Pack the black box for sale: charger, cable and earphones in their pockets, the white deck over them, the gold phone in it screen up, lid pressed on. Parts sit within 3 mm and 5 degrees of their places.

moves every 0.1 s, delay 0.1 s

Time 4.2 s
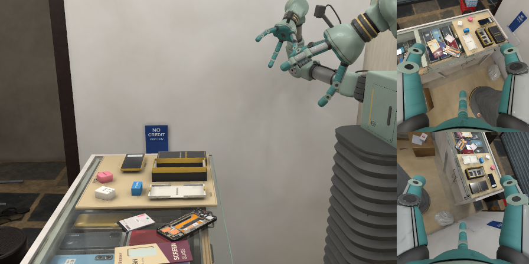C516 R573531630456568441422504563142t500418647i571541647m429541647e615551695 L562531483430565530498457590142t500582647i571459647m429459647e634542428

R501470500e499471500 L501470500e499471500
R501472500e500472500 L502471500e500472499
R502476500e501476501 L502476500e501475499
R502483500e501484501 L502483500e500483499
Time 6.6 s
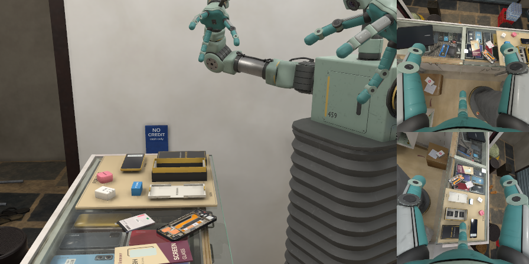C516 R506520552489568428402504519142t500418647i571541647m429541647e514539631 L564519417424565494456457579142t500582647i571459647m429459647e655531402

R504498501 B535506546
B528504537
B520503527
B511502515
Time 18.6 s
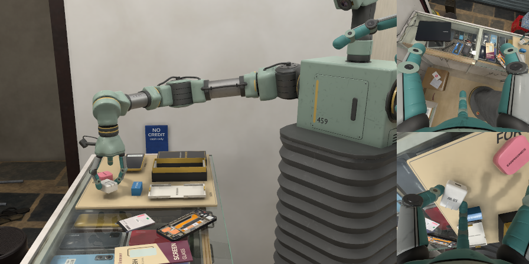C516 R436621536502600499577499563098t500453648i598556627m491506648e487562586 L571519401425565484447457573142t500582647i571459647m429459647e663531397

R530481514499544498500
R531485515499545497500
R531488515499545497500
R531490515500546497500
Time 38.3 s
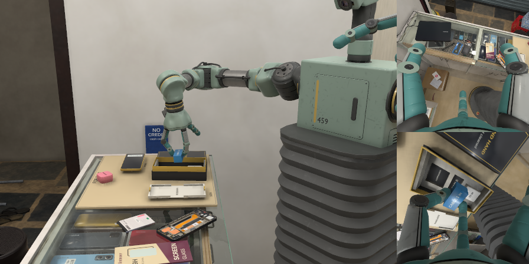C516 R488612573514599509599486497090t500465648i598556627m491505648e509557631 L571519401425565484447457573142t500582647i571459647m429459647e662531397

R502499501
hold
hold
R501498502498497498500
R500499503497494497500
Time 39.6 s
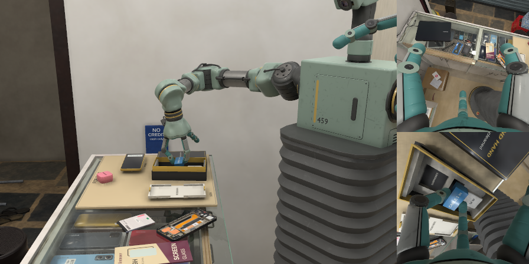C516 R488621574518598508598482503090t500465648i598556627m491505648e509558632 L571519401425565484447457573142t500582647i571459647m429459647e662531397

R501507500
R501504500
R500502499
R499501499499500501500
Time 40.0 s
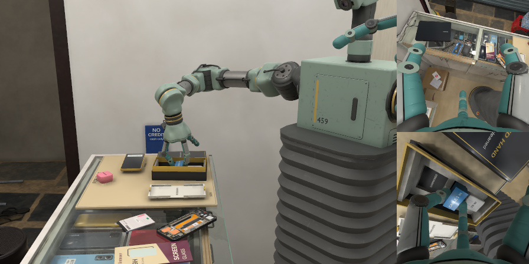C516 R488623573518598508598482503090t500465648i598556627m491505648e509559632 L571519401425565484447457573142t500582647i571459647m429459647e662531397

R500502501496500503500
R502503502493500506500
R504504504493500509500
R506503503494499509500
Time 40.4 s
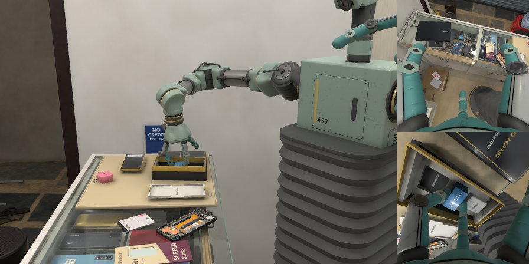C516 R487624573513599503599487504089t500465648i598556627m491505648e512555634 L571519401425565484447457573142t500582647i571459647m429459647e662531397

R505502502496500507500
hold
Rm502499499
Rm504498499
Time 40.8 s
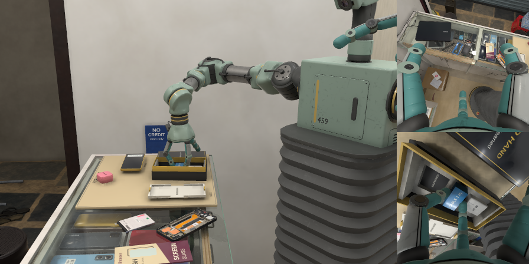C516 R488625574507600499600493504089t500465648i598556627m492505647e514552637 L571519401425565484447457573142t500582647i571459647m429459647e662531397

Rm504498498
hold
Rt500496500m502498498
Rt500495501m502497499
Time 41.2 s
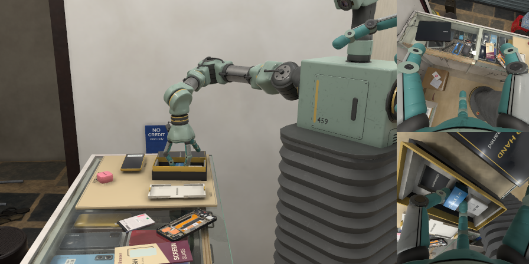C516 R488625574507600499600493504089t500464648i598556627m493505647e514552637 L571519401425565484447457573142t500582647i571459647m429459647e662531397

Rt500495501m501496499
Rt500495501m500498500
Rt500495500m499500500
Rt500495500m498502501
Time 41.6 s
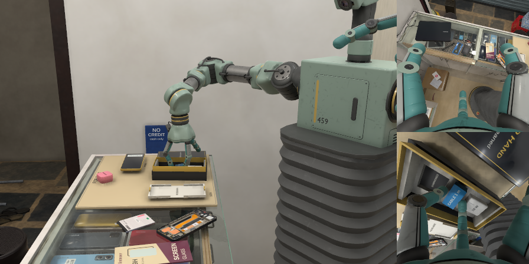C516 R488625574507600499600493504093t500457650i598556627m494502646e514552637 L571519401425565484447457573142t500582647i571459647m429459647e662531397

Rt500495500m499503501
Rt500495500
Rt500495500m500501500
Rt500495500m500499500
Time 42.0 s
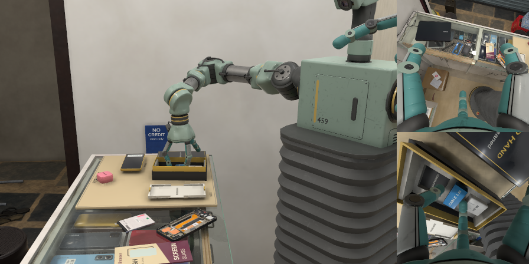C516 R488625574507600499600493504098t500450649i598556627m493505647e514552637 L571519401425565484447457573142t500582647i571459647m429459647e662531397

Rt500494500
Rt500494500
Rt500494500
Rt500494500
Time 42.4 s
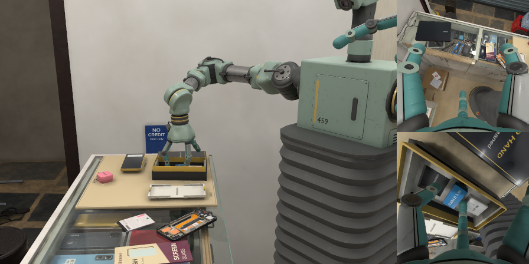C516 R488625574507600499600493504103t500443650i598556627m493504647e514552637 L571519401425565484447457573142t500582647i571459647m429459647e662531397

Rt500494500
R501498501t500494499
R501495501t500494499
R501491501t500494499
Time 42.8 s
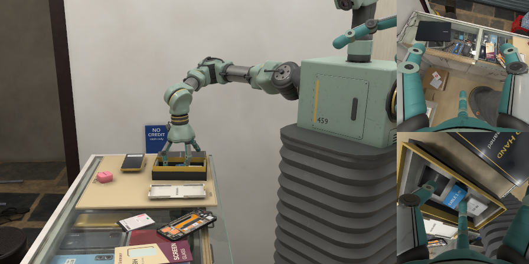C516 R488625574507600499600493504108t500436649i598556627m493504647e514552637 L571519401425565484447457573142t500582647i571459647m429459647e662531397

R501490500t500494499
R501491500t500495499
R497494501t500495499
R494496501t500495499
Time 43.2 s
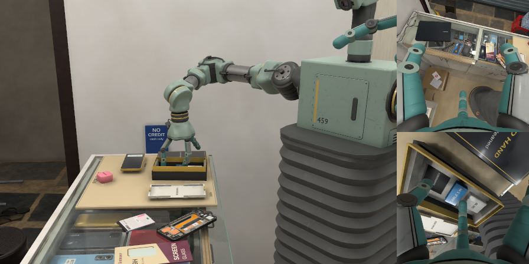C516 R488622574507600499600493504112t500429648i598556627m493504647e514551637 L571519401425565484447457573142t500582647i571459647m429459647e662531397

R494499501
R496501501
R499503501
R500505501t500501500
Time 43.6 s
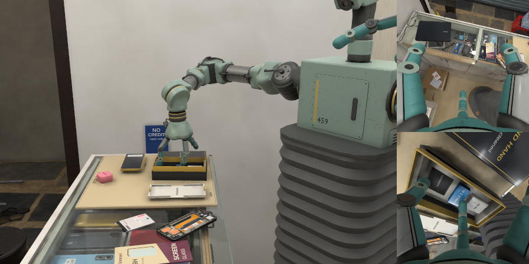C516 R486623574507600499600493504114t500425647i598556627m493504647e514552637 L571519401425565484447457573142t500582647i571459647m429459647e662531397

R501505501
hold
R501502500
hold
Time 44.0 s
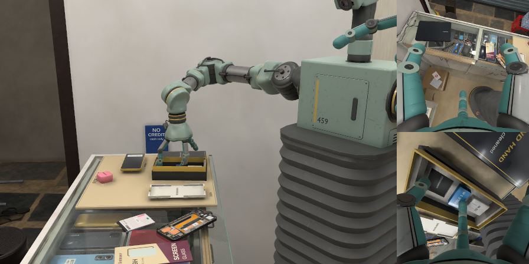C516 R486624574507600499600493504113t500427647i598556627m494503646e514552637 L571519401425565484447457573142t500582647i571459647m429459647e662531397

R501498500
R501494501
hold
hold
hold
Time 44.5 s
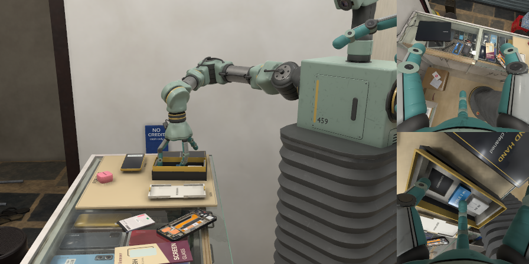C516 R486623574507600499600493504113t500427647i598556627m493504647e514552637 L571519401425565484447457573142t500582647i571459647m429459647e662531397

hold
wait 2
R501492500
R501485500
R501476501
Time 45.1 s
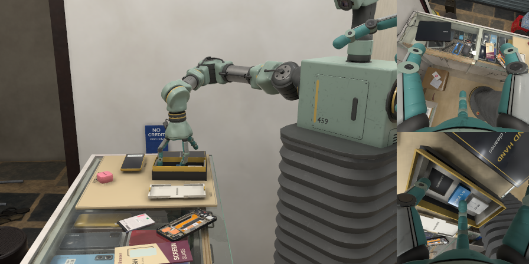C516 R486622574507600499600493504113t500427647i598556627m493504647e514552637 L571519401425565484447457573142t500582647i571459647m429459647e662531397

R501470501
R498466499500506502500
R492467497500514505500
R481474493499525509500
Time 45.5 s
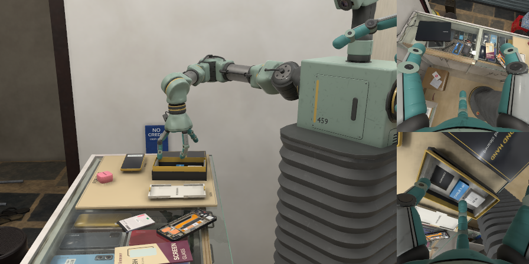C516 R485613574506600499600494501113t500427647i598556627m493504647e515550637 L571519401425565484447457573142t500582647i571459647m429459647e662531397

R470483489498533513500
R462491486496539515500
R458496484495541515500
R456499483493542515500
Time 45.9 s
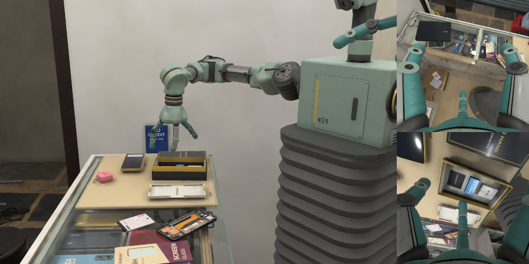C516 R476608570492600497594507467113t500427647i598556627m493504647e512553634 L571519401425565484447457573142t500582647i571459647m429459647e662531397

R455501483491542515500
R451503481489541516500
R447505480487541516500
R442508478486538515500
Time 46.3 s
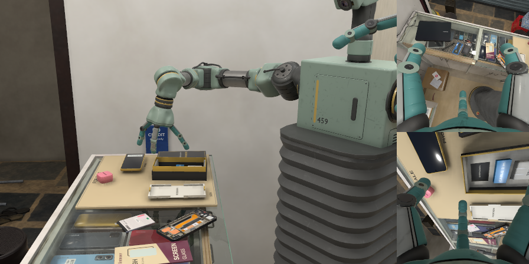C516 R460609565474597496568515428113t500427647i598556627m493504647e507561628 L571519401425565484447457573142t500582647i571459647m429459647e662531397

R439510477486535513500
R440512478488529511500
R445512480490523509500
R455511484492516507500e485516470
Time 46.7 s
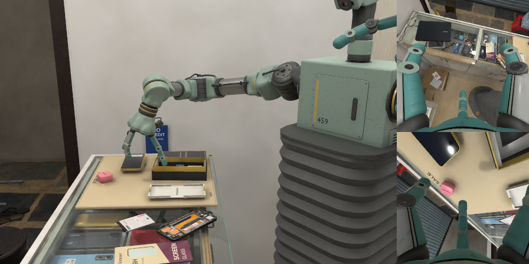C516 R441612557460592495535510407113t500427647i598556627m493504647e501571618 L571519401425565484447457573142t500582647i571459647m429459647e662531397

R466509488494511505500e488507477
R479505493
hold
R497500499
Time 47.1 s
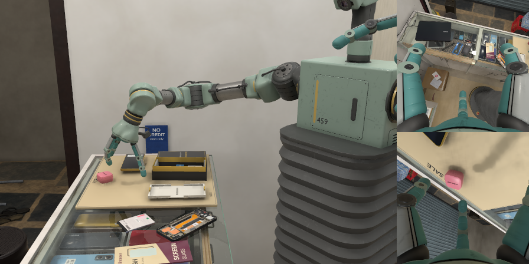C516 R430615553455589494523505403113t500427647i598556627m493504647e498573613 L571519401425565484447457573142t500582647i571459647m429459647e662531397

hold
hold
R498499500501500497500
R496500500501500494500
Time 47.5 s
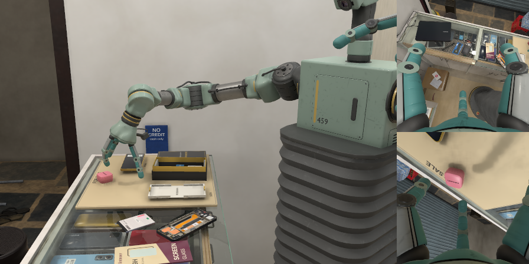C516 R429615553455589494523505403113t500427647i598556627m493504647e498573612 L571519401425565484447457573142t500582647i571459647m429459647e662531397

R494501499502501489500
R494502499502501485500e486491475
R494504499502501482500e483488469
R494505499503500480500
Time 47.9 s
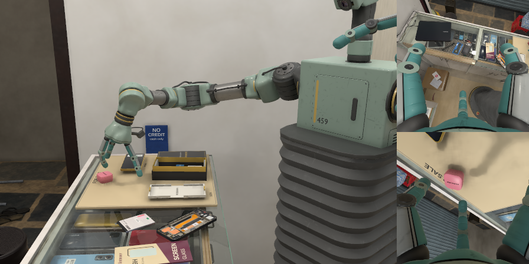C516 R427617553468595497523504403113t500427647i598556627m493504647e494571605 L571519401425565484447457573142t500582647i571459647m429459647e662531397

R494509499503500479500
R494512499503500478500e483487453
R496518499503500481500e485491454
R497522500502500485500
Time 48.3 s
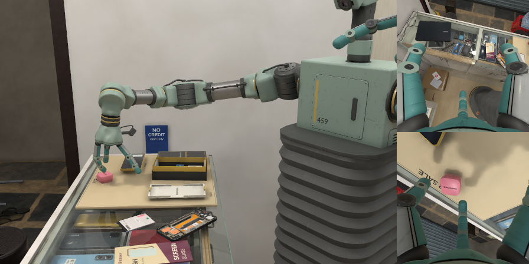C516 R426621552491600500524502403113t500427647i598556627m493504647e489567593 L571519401425565484447457573142t500582647i571459647m429459647e662531397

R499522500
R500518501
R501511501
hold
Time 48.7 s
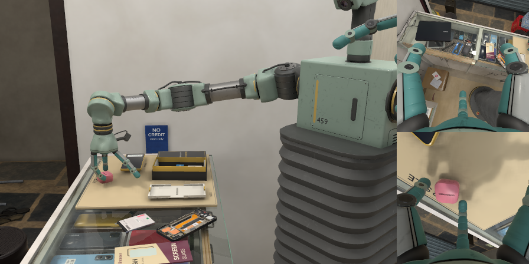C516 R425628552499600501524501403113t500427647i598556627m493504647e488568587 L571519401425565484447457573142t500582647i571459647m429459647e662531397

hold
hold
hold
Rt500503500
Rt500509502
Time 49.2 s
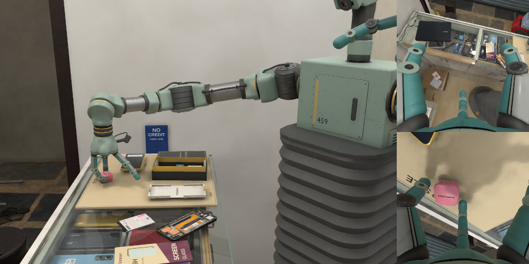C516 R425628552499600501524501403113t500427647i598556627m493504647e488568587 L571519401425565484447457573142t500582647i571459647m429459647e662531397

Rt500509502
Rt500509502
Rt500508501
Rt500506501
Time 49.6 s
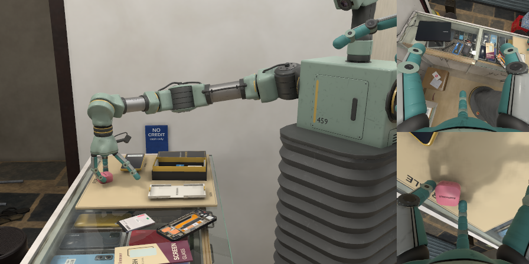C516 R425628552499600501524501403106t500438649i598556627m493504647e488568587 L571519401425565484447457573142t500582647i571459647m429459647e662531397

Rt500506501
Rt500507501
Rt500507500m499499499
Rt500506500
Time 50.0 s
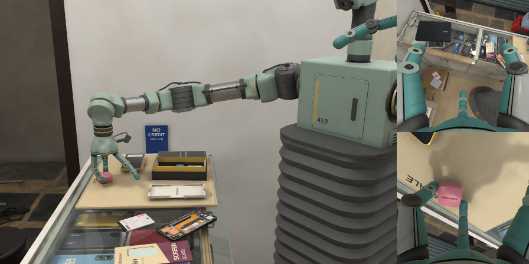C516 R425628552499600501524501403104t500443650i598556627m493506647e488568587 L571519401425565484447457573142t500582647i571459647m429459647e662531397

Rm499496499
Rm501494498
hold
hold
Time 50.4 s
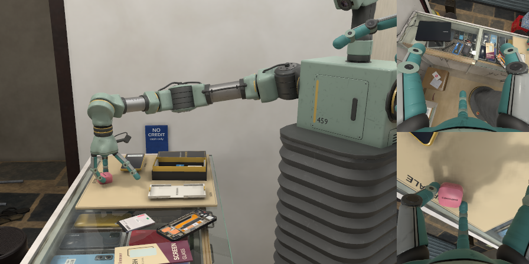C516 R425628552499600501524501403104t500443650i598556627m491506647e488568587 L571519401425565484447457573142t500582647i571459647m429459647e662531397

R502495500m501497500
R502490501500499500500
R503481502501492500500m500496500
R506474503501483500500m502495499
R511470506501472500500m503494498
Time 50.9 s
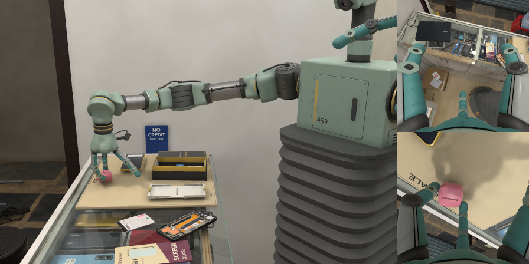C516 R426624553499600501530502405105t500443650i598556627m490506648e488566588 L571519401425565484447457573142t500582647i571459647m429459647e662531397

R517471509502464500500
R521476510502459500500
R523481511502457500500
R523485512502456499500
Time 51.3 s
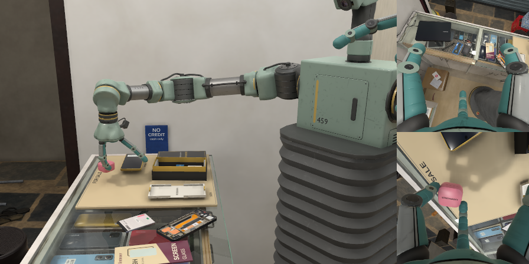C516 R431616555497600502566504425104t500443650i598556627m491506648e489561596 L571519401425565484447457573142t500582647i571459647m429459647e662531397

R524488512503456499500
R524490512503456499500
R524492512503456499500
R524493512503456499500
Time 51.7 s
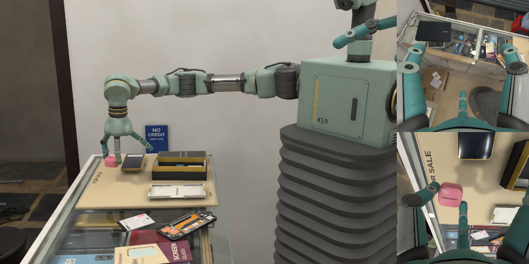C516 R438613559496600504593505464104t500443650i598556627m491506648e492558605 L571519401425565484447457573142t500582647i571459647m429459647e662531397

R525494512503456499500
R525495513503456498500
R526495514503456498500
R527496514503456498500
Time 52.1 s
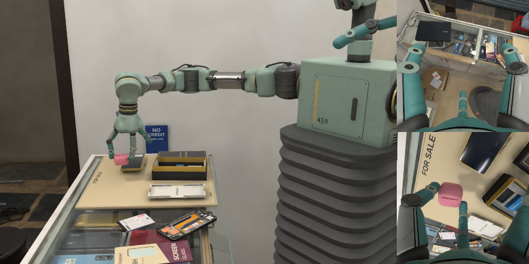C516 R445612563496600505599504511104t500443650i598556627m491506648e496556612 L571519401425565484447457573142t500582647i571459647m429459647e662531397

R529497515503456498500
R531498516503456498500
R534498517503456498500
R538499520503456498500
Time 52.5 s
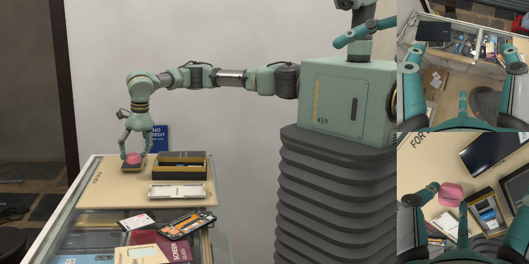C516 R454611568495600506583501556104t500443650i598556627m491506648e501554621 L571519401425565484447457573142t500582647i571459647m429459647e662531397

R542500522504457498500
R544501523504461498500
R543501521503466498500
R536501518502474498500
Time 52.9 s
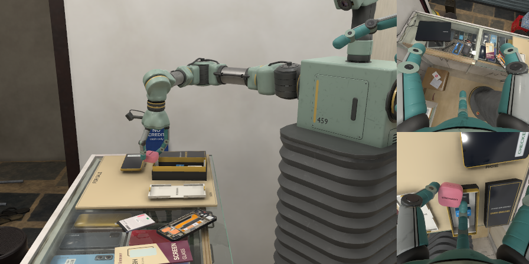C516 R467612575493599507551497586104t500443650i598556627m491506648e508552631 L571519401425565484447457573142t500582647i571459647m429459647e662531397

R528501514502482498500
R517501509501489499500
hold
R504499502
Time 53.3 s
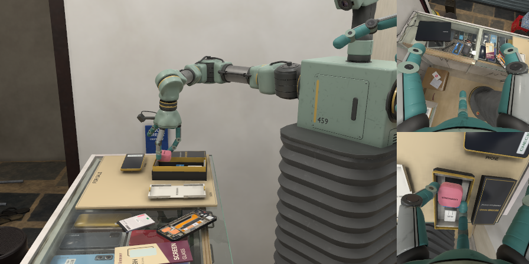C516 R473613578493599508536495593104t500443650i598556627m491506648e513552635 L571519401425565484447457573142t500582647i571459647m429459647e662531397

hold
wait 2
R501503501500501501500
R501508502501501501500
R501515502501501501500
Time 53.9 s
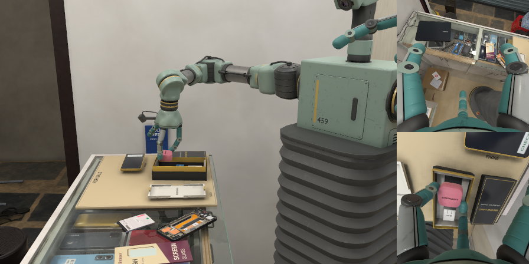C516 R474613579493599508536495593104t500443650i598556627m491506648e513552636 L571519401425565484447457573142t500582647i571459647m429459647e662531397

R501519501
R501520500
R502519500
R502515500
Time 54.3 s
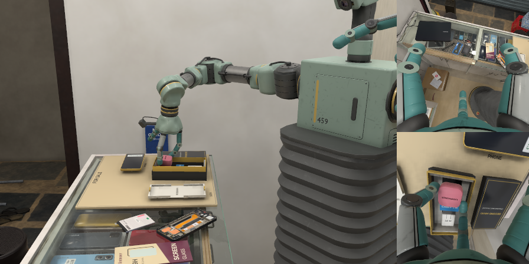C516 R474619579492599509536495593104t500443650i598556627m491506648e513552635 L571519401425565484447457573142t500582647i571459647m429459647e662531397

R502511500
R501507500
R501504500
R502502499
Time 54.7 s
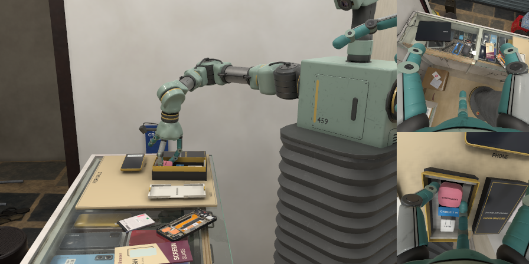C516 R474623579492599509537495593104t500443650i598556627m491506648e512553635 L571519401425565484447457573142t500582647i571459647m429459647e662531397

R503501499498500500500
R502502500496500497500
R500503502493501495500
R499504503492501494500
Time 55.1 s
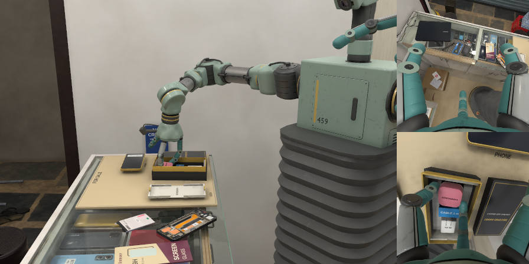C516 R474624579494600506536496593104t500443650i598556627m492506648e513553635 L571519401425565484447457573142t500582647i571459647m429459647e662531397

R499504504493501494500
R499502503495500496500
R500501502
hold
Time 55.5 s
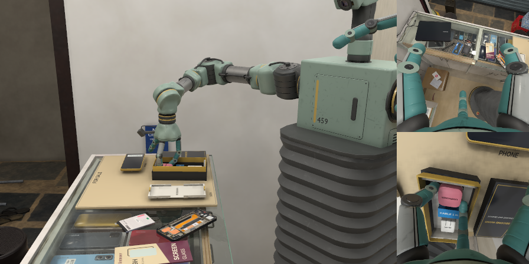C516 R474626579500600499537501593104t500443650i598556627m492506648e514553637 L571519401425565484447457573142t500582647i571459647m429459647e662531397

hold
hold
Rt500495500m501498499
Rt500494499m501497499
Rt500494499
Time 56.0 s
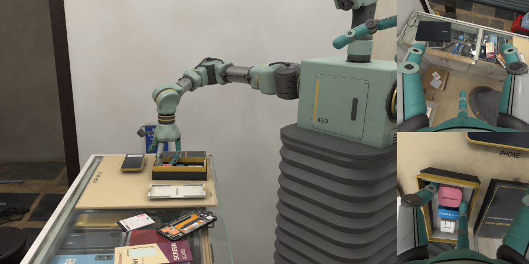C516 R474626579500600499537501593106t500440650i598556627m492505648e514553637 L571519401425565484447457573142t500582647i571459647m429459647e662531397

Rt500495500m500497499
Rt500499500m500498499
Rm500499500
Rt500501500m500501499
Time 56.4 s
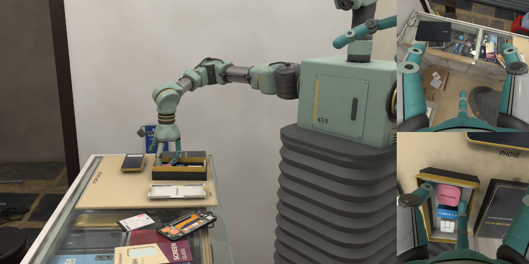C516 R474626579500600499537501593108t500436649i598556627m492503647e514552637 L571519401425565484447457573142t500582647i571459647m429459647e662531397

Rt500501501m501502500
Rm501502500
Rt500501500m500501500
Rm500499500
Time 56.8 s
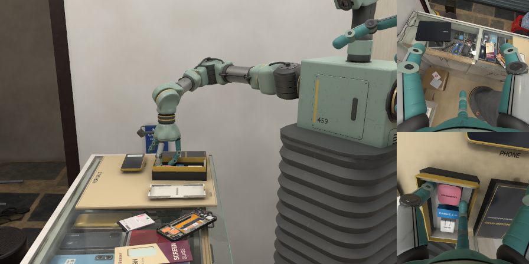C516 R474626579500600499537501593107t500437650i598556627m493505647e514552637 L571519401425565484447457573142t500582647i571459647m429459647e662531397

R501499500t500499499
Rt500499499
Rt500499499
R501498500t500500499
R501493500m500499499
R501486501
R501478500m500499500
